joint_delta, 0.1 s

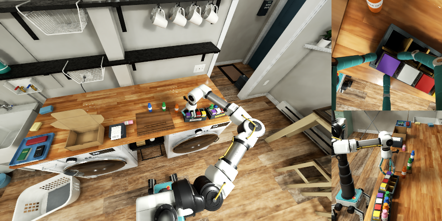R joints 117 57 -112 90 -83 85 -55, 575 -316 1115, 14 -4 -99, -8 -100 3, 48, tips 0 -29 199, 27 15 199, -27 15 199. Torso joints 418. Camera 58 -23 1935, 59 -10 -80, -18 -98 0

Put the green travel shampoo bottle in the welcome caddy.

R500500500500500500500503t500497500i501501500m500500500
